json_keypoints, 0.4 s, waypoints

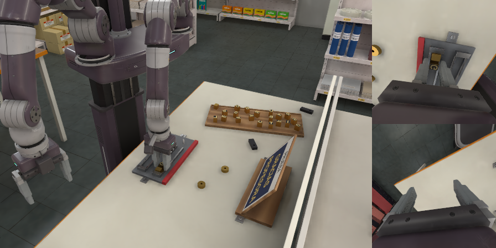R 294 -521 173, -1 1 -100, 0 100 1, 94. L 327 -166 35, 0 1 -100, -96 -27 0, 29. Base. Camera 945 -686 751, -57 59 -57, 73 69 -2
{"right": {"points": [294.2, -522.0, 293.2, 293.6, -578.1, 172.7, 293.5, -464.1, 173.6]}, "left": {"points": [327.0, -167.7, 154.5, 303.2, -173.1, 34.5, 350.4, -159.9, 34.6]}, "base": [0.0, 0.0, 0.000]}

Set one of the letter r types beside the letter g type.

{"right": {"points": [294.3, -521.8, 293.2, 293.6, -578.0, 172.8, 293.6, -464.0, 173.6]}, "left": {"points": [327.5, -160.4, 179.1, 303.8, -165.9, 59.1, 351.0, -152.7, 59.1]}}
